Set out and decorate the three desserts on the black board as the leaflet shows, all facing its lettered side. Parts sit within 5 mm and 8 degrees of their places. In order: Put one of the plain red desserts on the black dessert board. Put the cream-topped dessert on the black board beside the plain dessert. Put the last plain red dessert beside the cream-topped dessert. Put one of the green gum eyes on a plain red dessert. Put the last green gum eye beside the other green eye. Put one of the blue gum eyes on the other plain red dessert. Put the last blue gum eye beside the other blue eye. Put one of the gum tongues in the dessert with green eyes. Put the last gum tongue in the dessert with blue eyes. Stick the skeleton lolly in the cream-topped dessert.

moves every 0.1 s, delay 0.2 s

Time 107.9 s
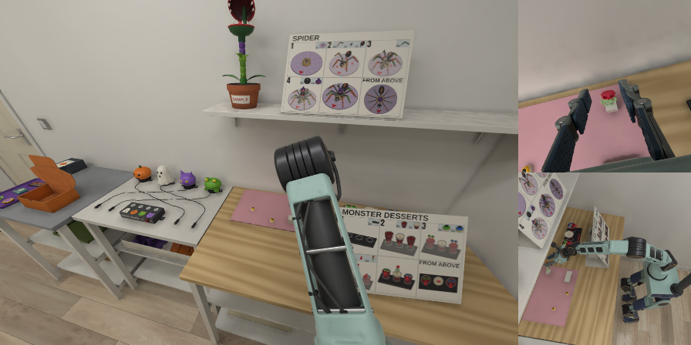C531 R560630443515572568598500478048e521542321 E505531

R502513504
R501512502
R500510502
R500505501
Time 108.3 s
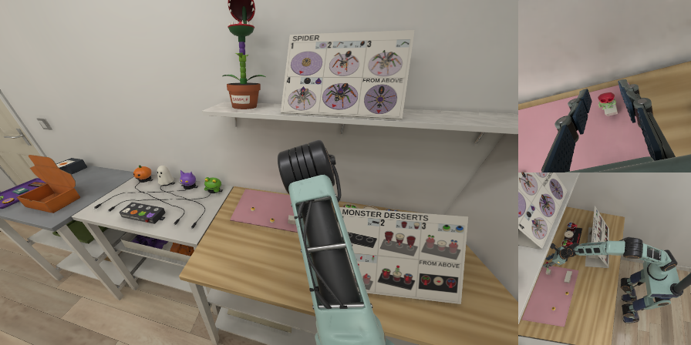C531 R561635444515572568598500478048e523545324 E505531

hold
hold
R500500500500500500474
hold
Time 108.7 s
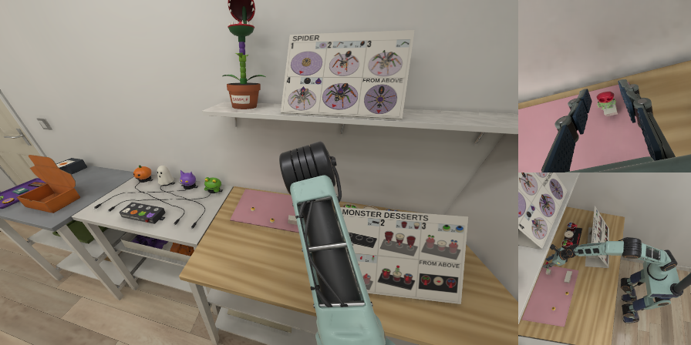C531 R561637445515572568598500478047e524545324 E505531

hold
hold
hold
hold
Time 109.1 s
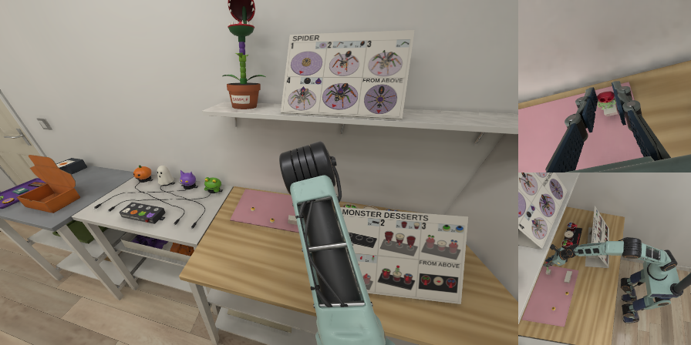C531 R561637445515572568598500478027e524545324 E505531

R500500500500500500492
hold
hold
hold
hold
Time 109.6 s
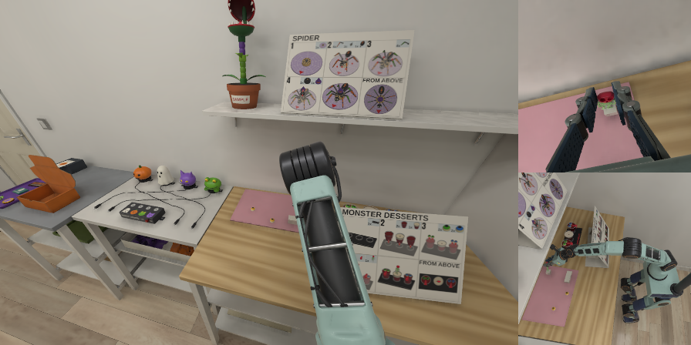C531 R561637445515572568598500478027e524545324 E505531

R500492500
R500482500
R500474499
R502472499
R509475497
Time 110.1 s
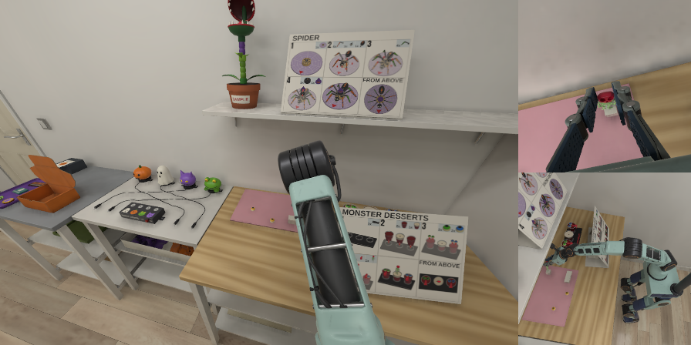C531 R561632445515572568598500478027e522543322 E505531

R518478493499500500500
R532480487
R542483482499499500500
R548486480499499500500
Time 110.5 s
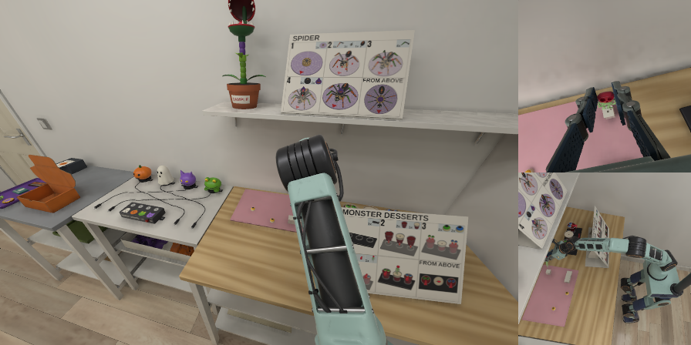C531 R569620441515572567598500478027e524539319 E505531

R548489480498499499500
R549491479498499499500
R548494479
R550495479499499500500
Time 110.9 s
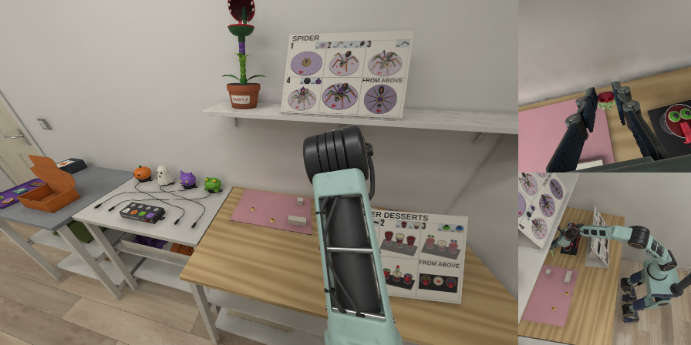C531 R587615434515573566598498480027e536534316 E505531

R550496479498499499500
R548497479
R549498479499500499500
R549500479499499500500
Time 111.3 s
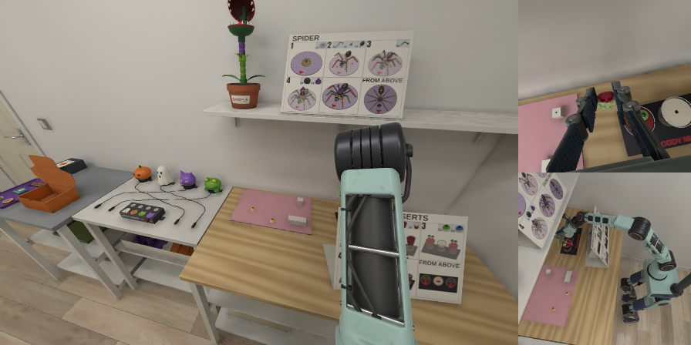C531 R609613424515575565598497481027e548533314 E505531

R548501479499499500500
R544503480
R538505483499500499500
R526507488
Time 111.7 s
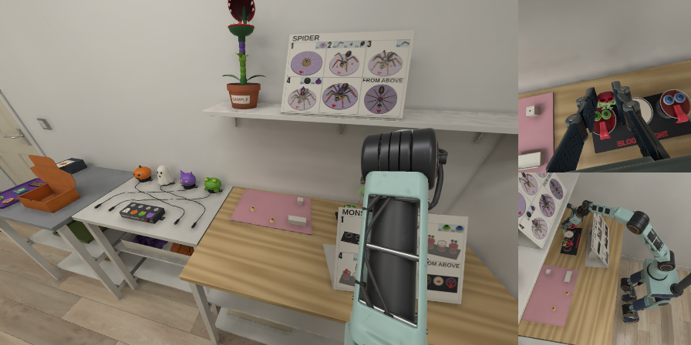C531 R632613414514576564598497482027e560536313 E505531

R516506493
R507504497
hold
hold
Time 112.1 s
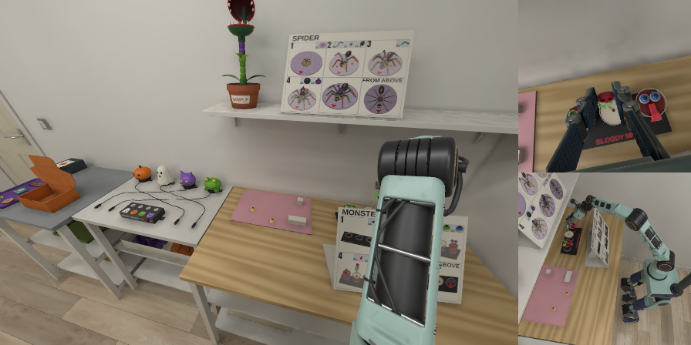C531 R640616411515576563598496482027e565538313 E505531

R500499500
hold
hold
R500501500
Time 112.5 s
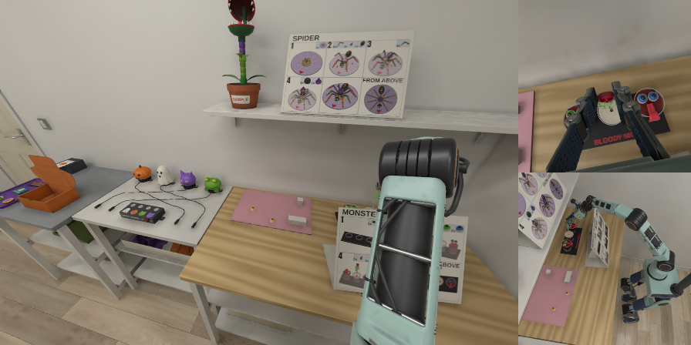C531 R640616411515576563598495482027e565538313 E505531

R500504500
R500506500
R500506500
R500505499
R500505499
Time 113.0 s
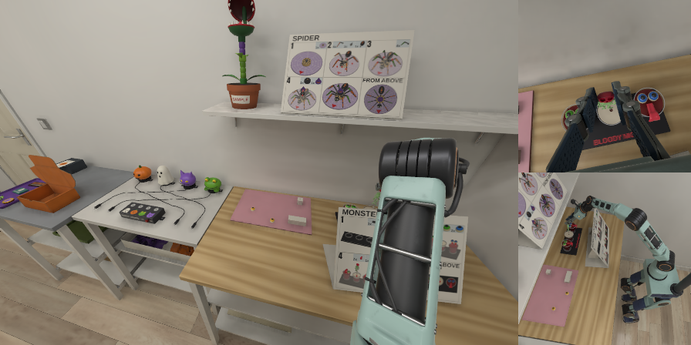C531 R640618411515576563598495482027e565538313 E505531

R500505500
R500506500
R500506500
R500505500
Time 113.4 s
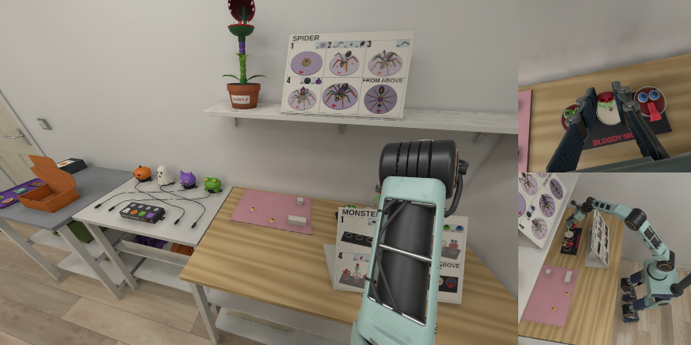C531 R640620411515576563598495482027e565539314 E505531

R500505500
R500506500
R500506500
R500505500
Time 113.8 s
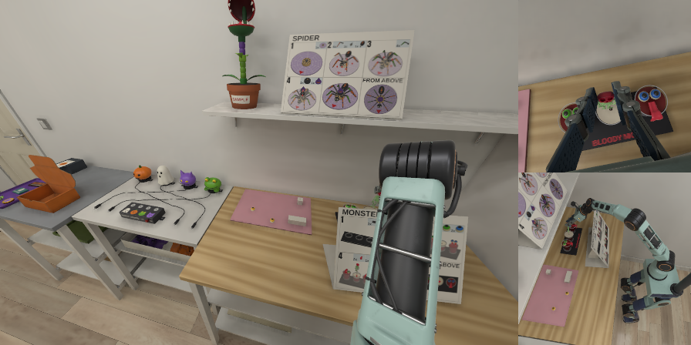C531 R640622411515576563598495482027e566539314 E505531

R500505500
R500506500
R500506500
R500505500
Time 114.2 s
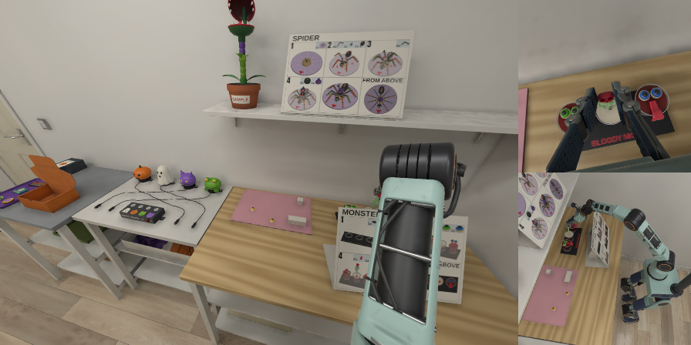C531 R640624411515576563598495482027e567540315 E505531

R500505500
R500505500
R500504500
R500502500
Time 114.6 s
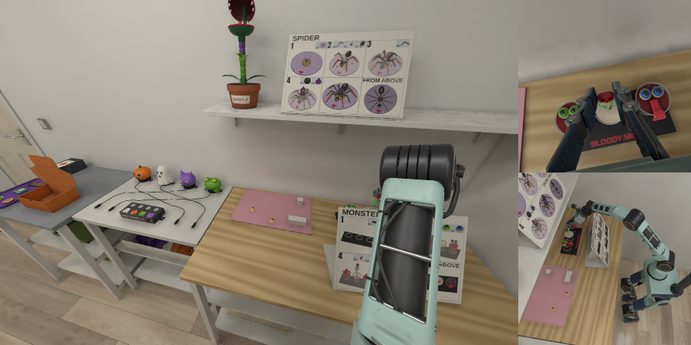C531 R640627411515576563598495482027e567541315 E505531

hold
hold
R500500500500500500515
hold
hold
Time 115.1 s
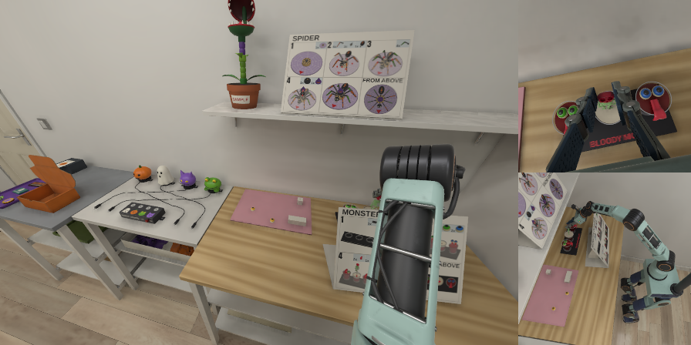C531 R640628411515576563598495482027e567541315 E505531

hold
hold
hold
hold
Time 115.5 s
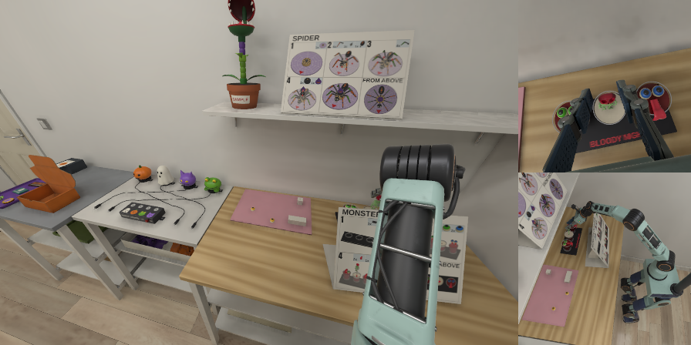C531 R640628411515576563598495482042e567541315 E505531

hold
R499493495
R497486490
R493478481
R488477474
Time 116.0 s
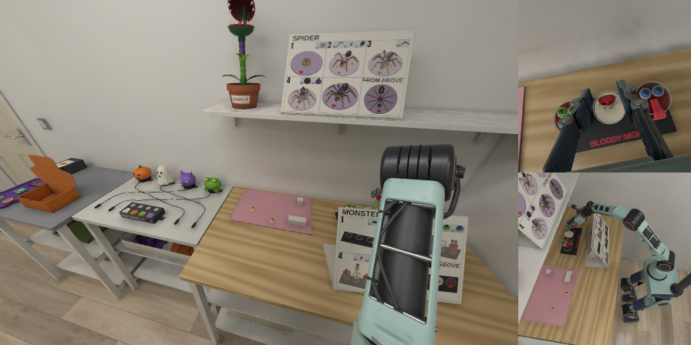C531 R640626409515576563598495482042e566539313 E505531

R480480467
R473486465
R473490468
R477493472
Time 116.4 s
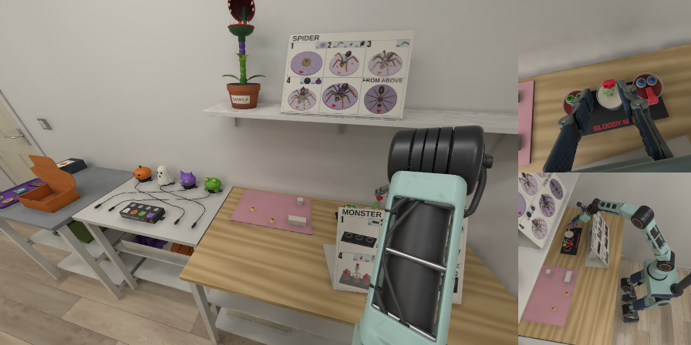C531 R633617397515576564598495482042e559526302 E505531

R484496480
R490498488
R495499494
hold
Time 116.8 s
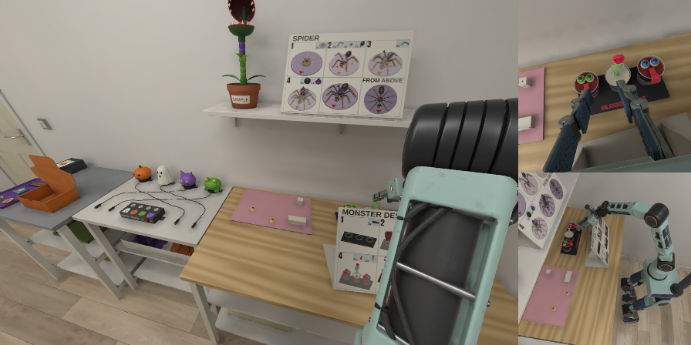C531 R624614386515576564598495482042e554520293 E505531

hold
hold
hold
hold
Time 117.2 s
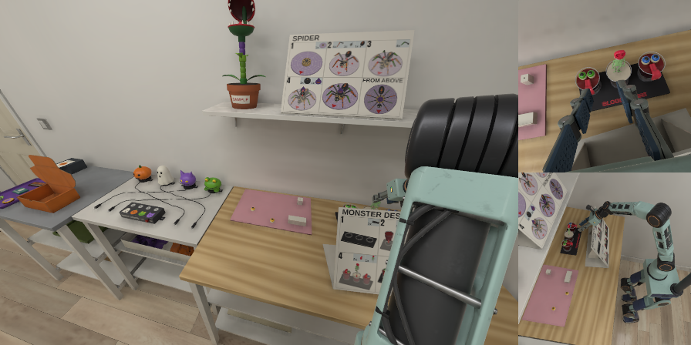C531 R624614385515576563598495482042e554519292 E505531

hold
hold
hold
hold
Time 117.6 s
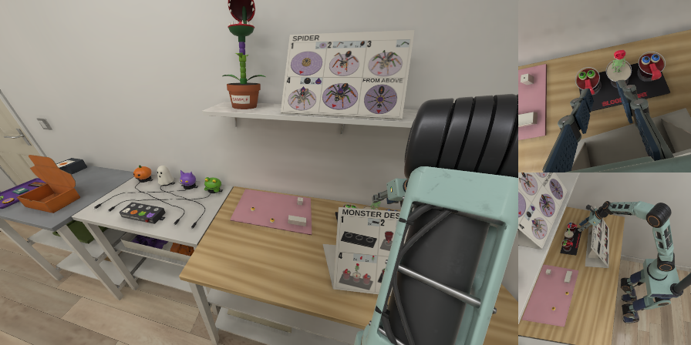C531 R624614386515576563598495482042e554519292 E505531

hold
hold
hold
hold
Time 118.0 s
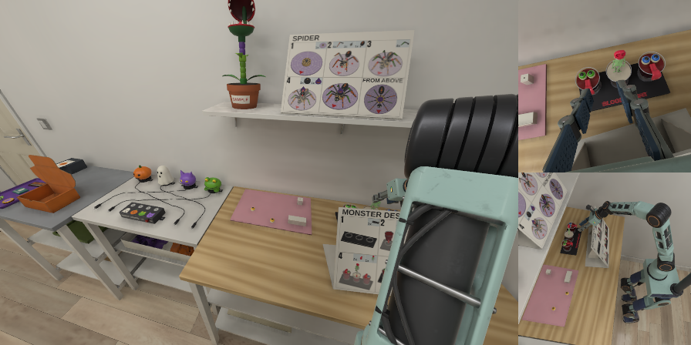C531 R624614386515576563598495482042e554519292 E505531

done
